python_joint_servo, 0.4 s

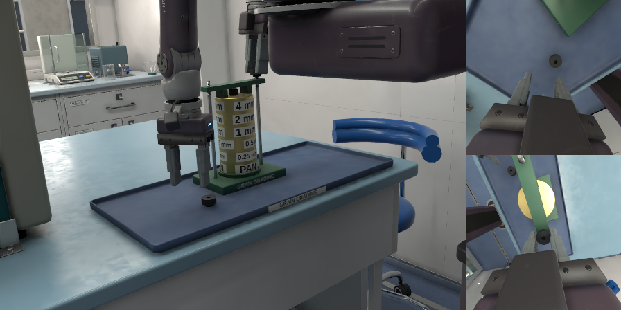R joints -10 14 60 59 14 45 -84, 477 -74 252, 0 17 -99, 100 -9 -1, 29. L joints -3 39 51 81 1 8 -54, 398 172 70, 1 0 -100, -82 -57 -1, 48. Torso joints 867. Base. Camera -346 617 351, 77 -57 -27, -61 -79 -6
right.servo_j([-0.182, 0.247, 1.048, 1.036, 0.237, 0.788, -1.461])
right.gripper.move(0.029)
left.servo_j([-0.050, 0.688, 0.890, 1.413, 0.022, 0.138, -0.936])
left.gripper.move(0.048)
torso.move(0.867)
base.move(0.000, 0.000, 0.000)

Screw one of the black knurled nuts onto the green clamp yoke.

right.servo_j([-0.183, 0.237, 1.055, 1.042, 0.236, 0.775, -1.462])
right.gripper.move(0.047)
left.servo_j([-0.069, 0.689, 0.887, 1.412, 0.019, 0.140, -0.915])
